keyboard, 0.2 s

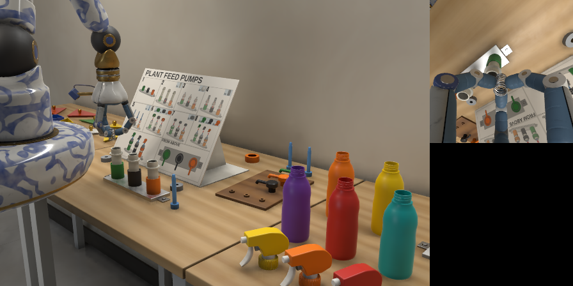R -277 312 1207, 0 100 0, 40 0 92, 14, tips 0 -16 132, 13 7 132, -12 7 132. Base. Camera 435, 0 27 96, 100 1 0

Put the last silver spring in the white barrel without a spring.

> d7 f2 s12 x14
